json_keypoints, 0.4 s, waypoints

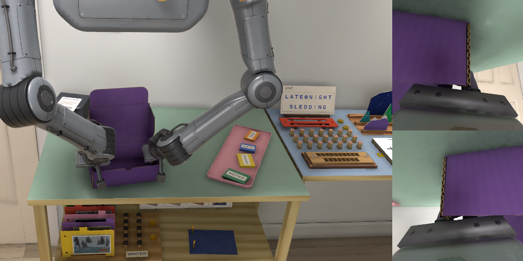R 207 -109 36, 71 -3 -70, -8 99 -12, 22. L 190 105 38, 71 11 -69, -8 99 8, 22. Base. Camera -1019 105 870, 83 -23 -50, -22 -97 8
{"right": {"points": [121.1, -105.5, 120.4, 208.3, -129.1, 38.6, 204.9, -87.9, 33.8]}, "left": {"points": [104.8, 91.9, 121.0, 188.3, 126.2, 39.2, 191.8, 84.8, 36.0]}, "base": [0.0, 0.0, 0.000]}

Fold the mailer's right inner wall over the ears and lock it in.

{"right": {"points": [119.3, -110.8, 126.2, 207.4, -129.3, 44.2, 204.1, -87.9, 41.8]}, "left": {"points": [105.4, 92.4, 126.8, 187.9, 124.6, 43.2, 191.3, 83.3, 41.0]}, "base": [-0.1, 0.1, 0.000]}
